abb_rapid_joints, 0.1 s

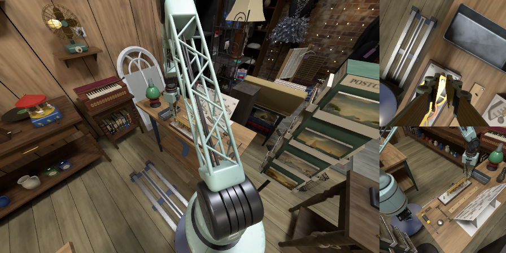R joints 30 47 101 0 32 -50, 717 -401 887, 0 0 -100, 35 -94 0, 16. Torso joints 165. Base. Camera 35 150 1598, 48 -53 -70, -74 -67 0
MoveAbsJ [30.2,47.3,100.7,-0.3,31.9,-50.2], vmax, fine, tool0;
g_MoveTo 15.8;
Set_torso [165.1];
Set_base [0.0,0.0,0.0];

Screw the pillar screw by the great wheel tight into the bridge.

MoveAbsJ [30.2,47.4,100.8,-0.3,31.7,-70.2], vmax, fine, tool0;
